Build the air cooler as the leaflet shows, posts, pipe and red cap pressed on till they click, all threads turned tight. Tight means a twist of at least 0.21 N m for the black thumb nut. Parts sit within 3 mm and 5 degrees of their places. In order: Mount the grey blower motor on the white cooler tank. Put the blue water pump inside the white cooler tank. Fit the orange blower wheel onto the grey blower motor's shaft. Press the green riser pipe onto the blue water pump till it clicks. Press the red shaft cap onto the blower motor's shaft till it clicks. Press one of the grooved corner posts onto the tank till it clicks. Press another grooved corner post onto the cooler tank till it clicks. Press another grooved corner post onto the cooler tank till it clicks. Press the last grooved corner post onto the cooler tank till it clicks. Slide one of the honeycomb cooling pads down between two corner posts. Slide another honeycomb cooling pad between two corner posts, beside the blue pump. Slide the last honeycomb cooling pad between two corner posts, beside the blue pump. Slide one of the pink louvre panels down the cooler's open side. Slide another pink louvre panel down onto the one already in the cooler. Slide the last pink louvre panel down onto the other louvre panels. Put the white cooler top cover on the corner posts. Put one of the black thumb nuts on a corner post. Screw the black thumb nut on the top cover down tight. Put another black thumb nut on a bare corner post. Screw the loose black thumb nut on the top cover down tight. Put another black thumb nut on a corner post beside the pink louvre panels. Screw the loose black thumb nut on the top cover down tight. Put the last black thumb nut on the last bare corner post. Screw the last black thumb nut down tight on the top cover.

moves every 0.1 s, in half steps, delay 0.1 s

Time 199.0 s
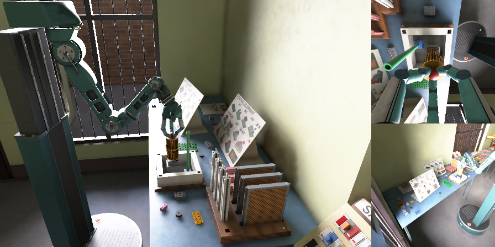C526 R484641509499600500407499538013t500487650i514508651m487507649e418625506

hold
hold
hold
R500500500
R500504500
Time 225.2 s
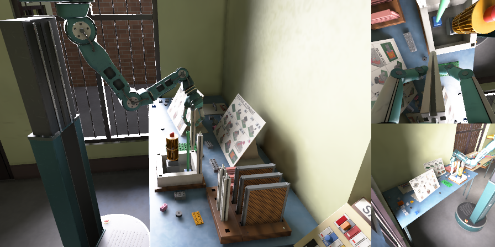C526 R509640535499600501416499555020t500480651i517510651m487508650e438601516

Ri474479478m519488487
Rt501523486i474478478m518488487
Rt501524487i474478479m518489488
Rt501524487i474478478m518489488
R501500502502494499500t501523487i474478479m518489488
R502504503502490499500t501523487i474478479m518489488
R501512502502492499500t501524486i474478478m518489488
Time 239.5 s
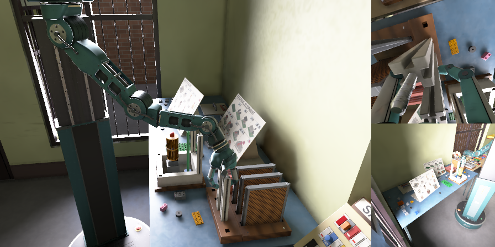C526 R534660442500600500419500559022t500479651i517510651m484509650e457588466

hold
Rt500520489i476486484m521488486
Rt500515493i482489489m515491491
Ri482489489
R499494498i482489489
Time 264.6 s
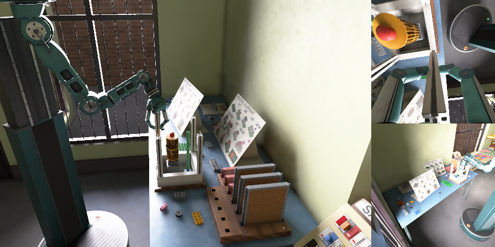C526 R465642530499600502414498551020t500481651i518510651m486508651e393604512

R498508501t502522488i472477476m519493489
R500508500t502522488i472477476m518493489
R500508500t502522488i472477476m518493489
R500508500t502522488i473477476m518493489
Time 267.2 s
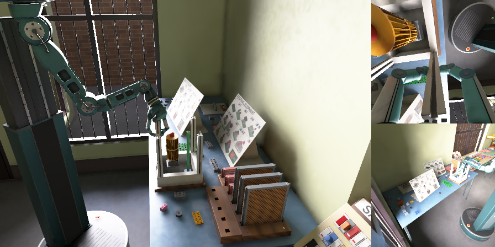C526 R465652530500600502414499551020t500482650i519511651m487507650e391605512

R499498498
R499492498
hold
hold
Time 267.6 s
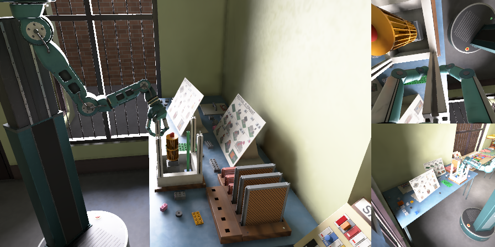C526 R465652530499600502414498551020t500482650i519511651m487507650e391605511

R500492500
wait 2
R500496500t500511495i484491492m513492492
R500498500t500499500i499500500m501500500
Ri501500500m499500500
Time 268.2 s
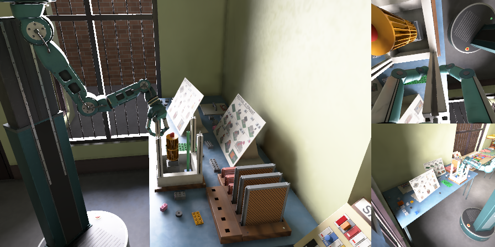C526 R465651530500600502414499551021t500481651i519511651m487508650e391605511

R502500499t500499499i501500499m499501499
Rt500499499i501500499m499501499
R500500500t500498500i501501500m498501500
R499490498t500493501i505503500m491505501
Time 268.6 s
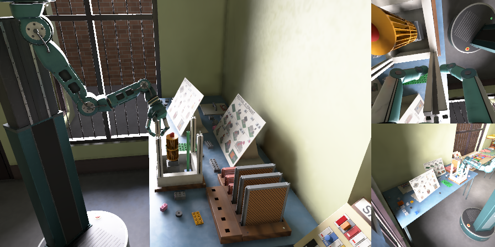C526 R465651530500600502414499551026t500479650i522513651m485509650e391605512

R499478498t500492502i507504501m491505502
R500464500i504503501m492505502
R498450501t500496501i501500501
R498428501
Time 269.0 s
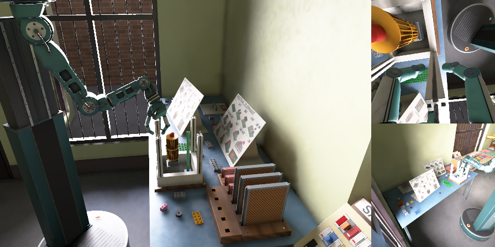C526 R466646530500600502414499551042t500471652i527516652m476514652e392604512

R500412500
R500404500m499501500
R500412500
R500444500
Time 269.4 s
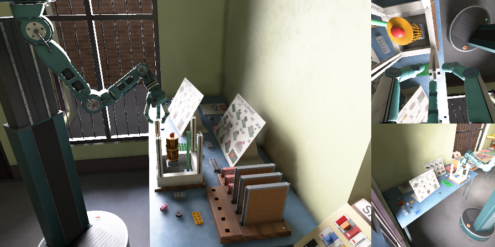C526 R465628530500600502414499551043t500470652i526515653m474515652e398601515

R500478500
hold
hold
R518496520500492500500t500497500i503501500m497502500
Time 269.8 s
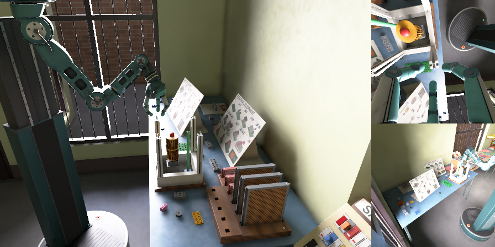C526 R465623530499600502414498551044t500470652i526515653m474515652e400600515

R536490543500482500500t500491500i507504500m492504500
R548486566500474500500t500486500i512507500m488507500
R553486577499472498500t500487500i511507500m489506500
R554484582499470498500
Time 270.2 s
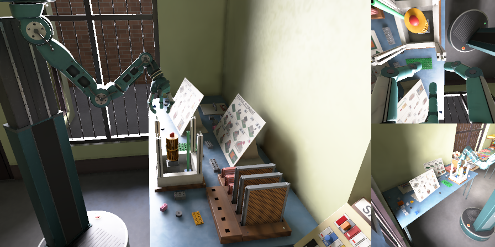C526 R473621540499600501408498539064t500459652i534520653m465520653e407595521

R551484584499470498500t500497500
R549484585501470497500
R544484586501470497500
R539484582502472499500
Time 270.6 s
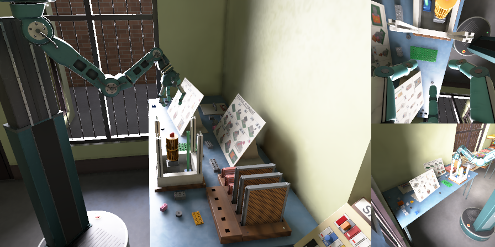C526 R483617557499600500402499519075t500454652i540523653m461523652e415585531

R534486578502474499500
R528488568501478497500
R520490552499484498500
R511494528502492499500
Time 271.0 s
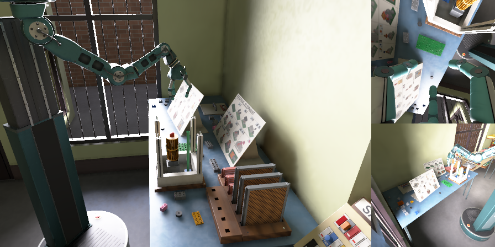C526 R490615572500600500400500501075t500454652i540523653m461523652e420575538

R504496509502496499500
hold
hold
hold
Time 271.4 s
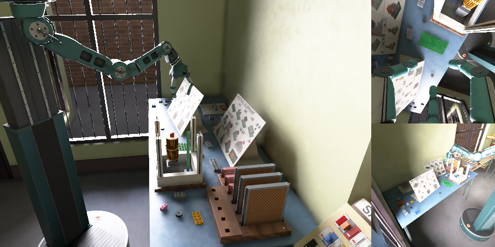C526 R491614575500600500400500498075t500454652i540523653m461523652e421574539

hold
B502500498
B510500493
B521500486
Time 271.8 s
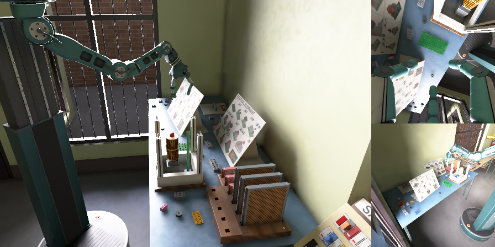C526 R491614574500600500400500499075t500454652i540523653m461523652e422574537

B533499478
R511504491 B543499470
B552498465
B560498461
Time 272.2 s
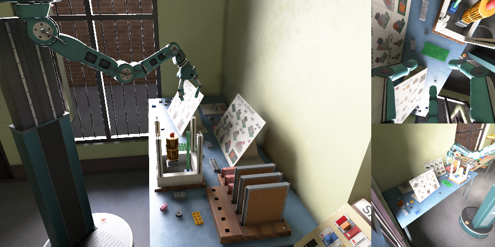C526 R508614557500600500400500505075t500454652i540523653m461523652e438574522

B565498457
B568497455
B569497453
R499500496 B570497454
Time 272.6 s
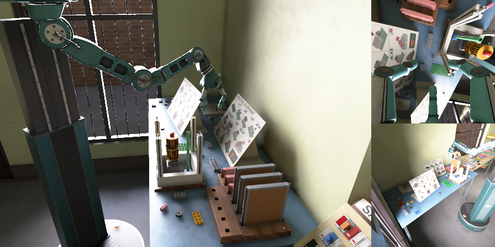C526 R536614520500600500402500518075t500454652i540523653m461523652e463574495

B567497456
B563497458
B556498463
B548498469
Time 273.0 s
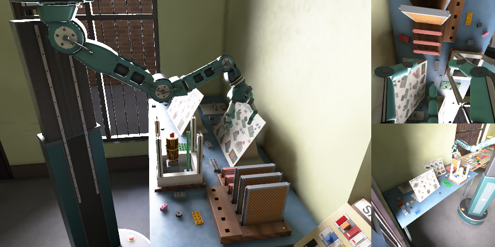C526 R559615480500600500405500530075t500454652i540523653m461523652e482574466

R494496506 B539499474
B528499482
R497498509 B517499490
hold
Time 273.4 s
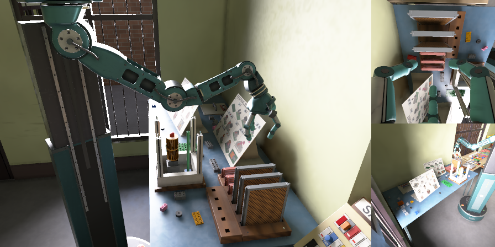C526 R569614458500600500407500537075t500454652i540523653m461523652e490574452

hold
hold
hold
hold
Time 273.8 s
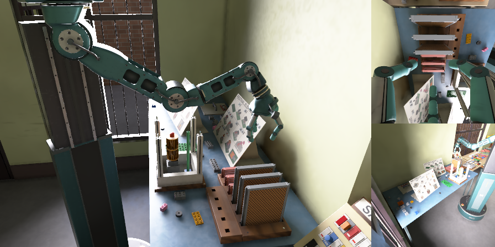C526 R569614459500600500407500537075t500454652i540523653m461523652e490574452

hold
hold
hold
hold
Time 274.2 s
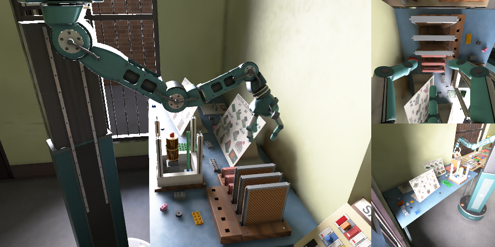C526 R569614458500600500407500537075t500454652i540523653m461523652e490574452

R498498501
R500500500 B500500500
R501506497
R502520499e500518500
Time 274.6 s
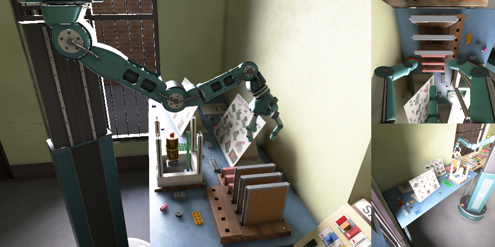C526 R569614458500600500407500537075t500454652i540523653m461523652e490574452

R500536500e500536500
R498550501e500548500
R500552500e497548499
R500550500e497546499
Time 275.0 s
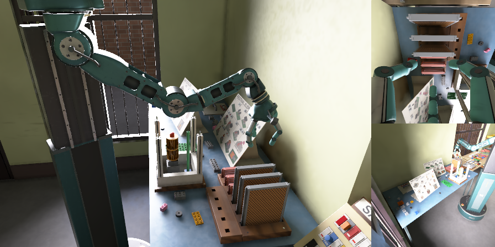C526 R569623458500600500407500537075t500454652i540523653m461523652e490583452

R500542500e500542500
R500540500e500542500
R500538500e500542500
R500526500e503538501
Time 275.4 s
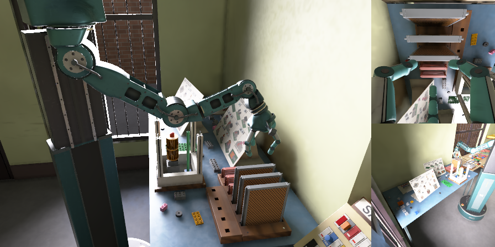C526 R569632458500600500407500537075t500454652i540523653m461523652e490592452

R500510500
hold
hold
hold
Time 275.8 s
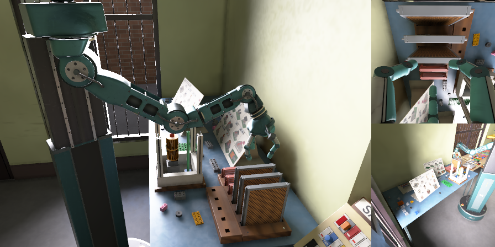C526 R569634458500600500407500537075t500454652i540523653m461523652e490594452

hold
R499516498
R498528497
R497534495
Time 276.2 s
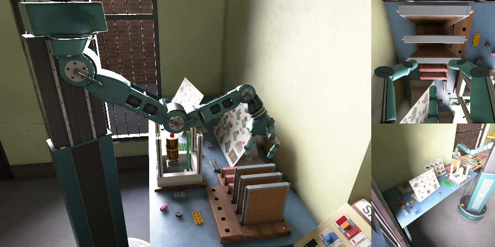C526 R569636458500600500407500537075t500454652i540523653m461523652e490595452

R499528496
R499518498
hold
hold
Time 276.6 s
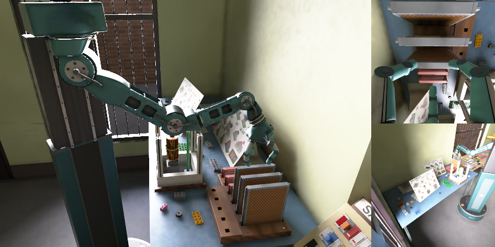C526 R569641457500600500407500537075t500454652i540523653m461523652e489596451

hold
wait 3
R502532496
R503564493
R500580493
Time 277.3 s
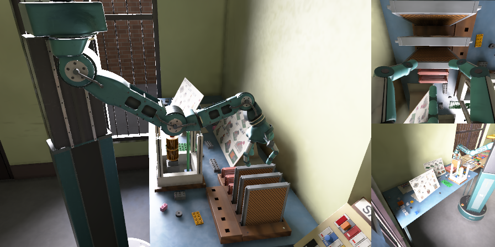C526 R569645457500600500407500537075t500454652i540523653m461523652e489597451

R501576497
R500564500
R498548501
R498534504
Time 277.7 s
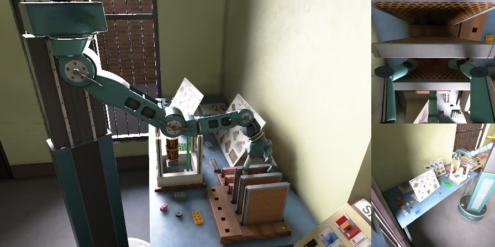C526 R569659456500600500407500537075t500454652i540523653m461523652e488597451

R497526507
R501514504
hold
hold
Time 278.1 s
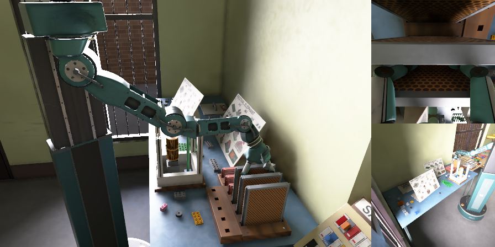C526 R569664457500600500407500537075t500454652i540523653m461523652e489597451

hold
Rm507496501
Rm506497502
Rm509495500
Rm510494499
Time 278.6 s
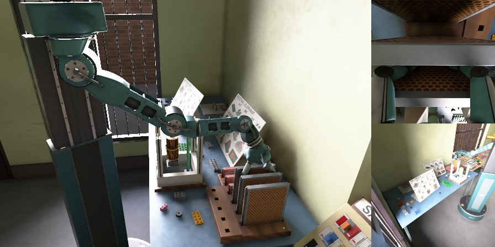C526 R569664457500600500407500537071t500454652i540523653m466519654e488597451

Rm510494499
Rm509495499
Rm509495499
Rm509495498
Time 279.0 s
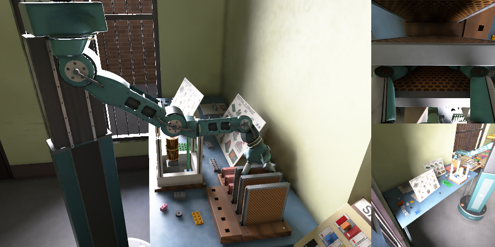C526 R569664457500600500407500537062t500454652i540523653m478513652e488597451

Rm509495498
Rm509495497
Rm509495497
Rm509495497
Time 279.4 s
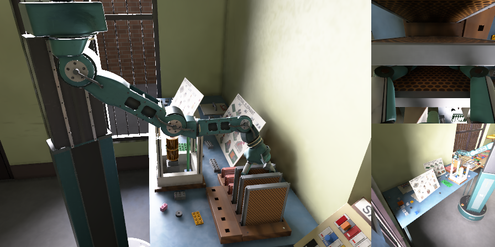C526 R569664457500600500407500537054t500454652i540523653m488507650e488597451

Rm508495497
Rm508495497
Rm509495496
hold
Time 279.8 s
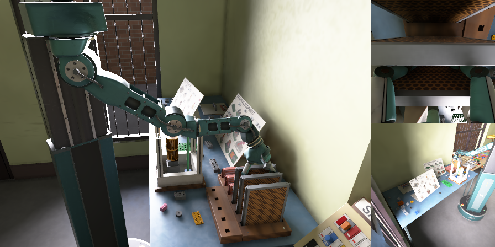C526 R569664457500600500407500537051t500453652i540523653m494504649e488597451

hold
Rt500501500i499499500
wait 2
R500468500
R500436500
R500406500
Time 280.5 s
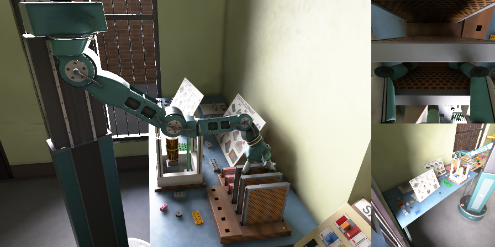C526 R569658457500600500407500537051t500453652i540523653m494504649e488598451

R499396498
R501388494500502500500
R501390490
R502392484501504502500
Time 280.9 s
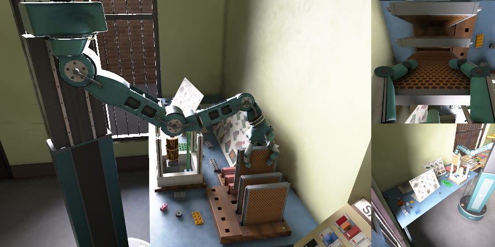C526 R569636456501600500408501538051t500453652i540523653m494504649e490595451

R503392479501506502500
R502394470498508501500
R502398463498510501500
R502400456498512501500
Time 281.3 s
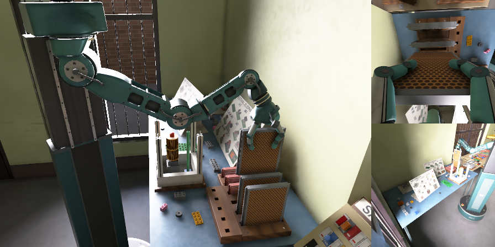C526 R570614450500600500410500543051t500453652i540523653m494504649e495587449

R501404451500512500500
R501406444500514500500
R501410440500514500500
R500414438498516501500
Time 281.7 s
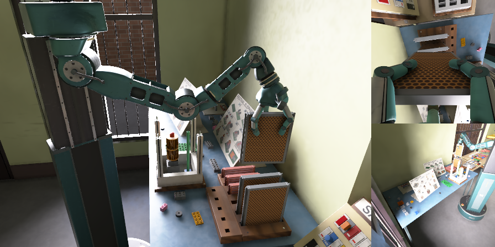C526 R570595439500600500414500552051t500453652i540523653m494504649e501576444

R496422440498516501500
R498434449498514501500
R498448461500510500500
R498470479
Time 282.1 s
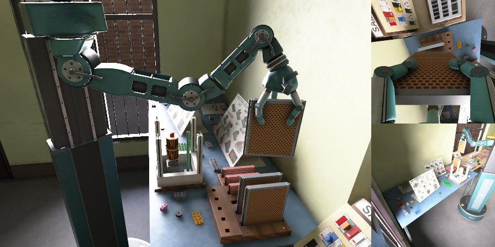C526 R570581429500600499420500560051t500453652i540523653m494504649e505566439

hold
R500500500498500501500
hold
hold
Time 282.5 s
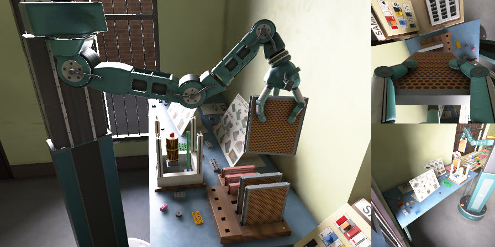C526 R569580428499600499420500560051t500453652i540523653m494504649e505564438

B499500501
B493500507
R498498501 B481500519
B467499534
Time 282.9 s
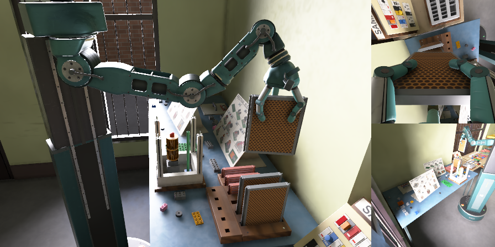C526 R569580432499600499419500559051t500453652i540523653m494504649e503564443

R493494514 B454498546
R490492518 B445497555
B438497561
B435496564
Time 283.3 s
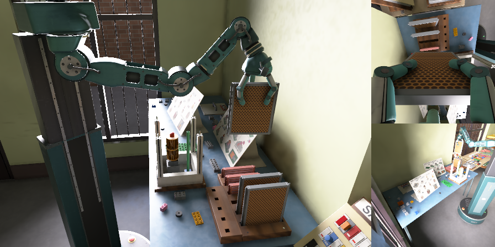C526 R555580475500600499411500545051t500453652i540523653m494504649e489564474

R497498495 B436496563
B441497559
B448497551
B458498542
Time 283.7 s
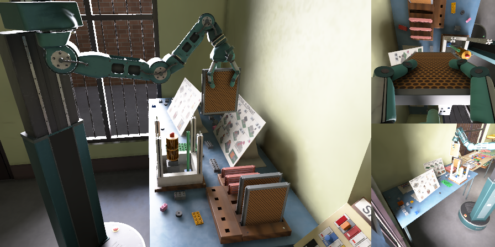C526 R531579518500600498404501529051t500453652i540523653m494504649e468564506

B470499530
R506502491 B485499514
R510502486 B492500503
B486500495
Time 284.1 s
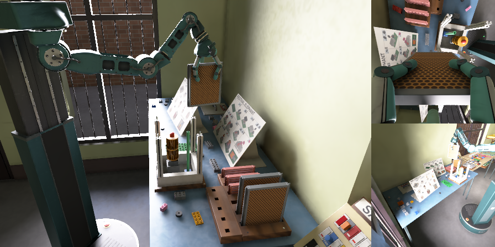C526 R522579531500600498403501524051t500453652i540523653m494504649e459565515

B471500489
B456500482
B445501477
B438501474
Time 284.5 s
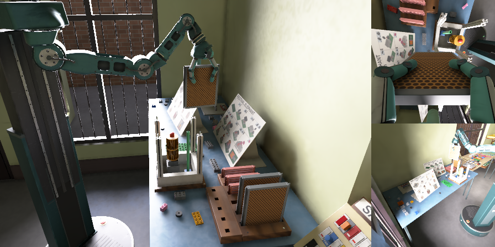C526 R511580531499600499404500528051t500453652i540523653m494504649e446564519

B437501474
B440501475
B448501477
B458501482
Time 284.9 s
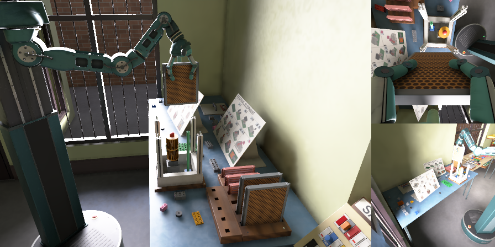C526 R491579534500600499406500534051t500453652i540523653m494504649e427565526

B472500488
B487500495
hold
hold
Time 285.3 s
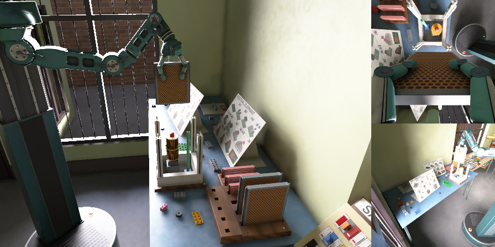C526 R485579535500600499407501537051t500453652i540523653m494504649e421565528

R508504495
hold
hold
hold
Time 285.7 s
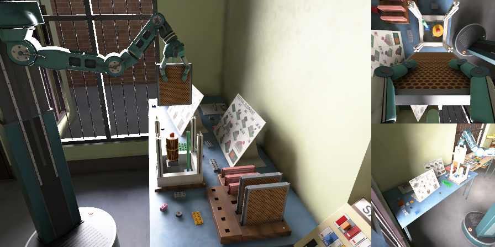C526 R486580535500600499407500537051t500453652i540523653m494504649e421564528

hold
hold
hold
hold
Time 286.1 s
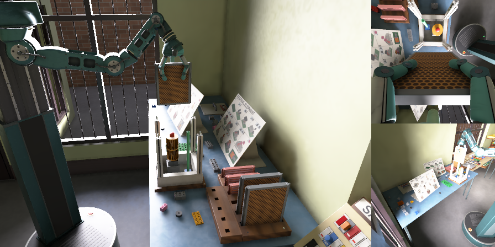C526 R486580535500600499407500536051t500453652i540523653m494504649e421564528

R497502502
R497514502e500516500
R500532500e500532500
R501544497e500544500
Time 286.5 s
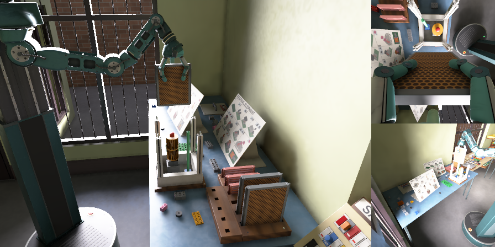C526 R486583536500600499407500536051t500453652i540523653m494504649e421568528

R502540499e500542500
R500530500e500532500
R498512501
hold
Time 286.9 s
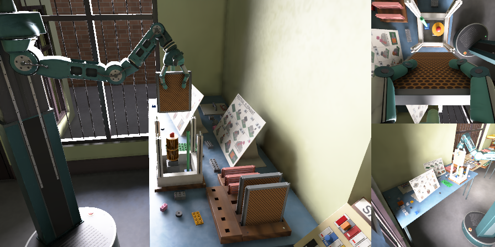C526 R486590535500600499407500536051t500453652i540523653m494504649e421574528

hold
hold
hold
R504524495
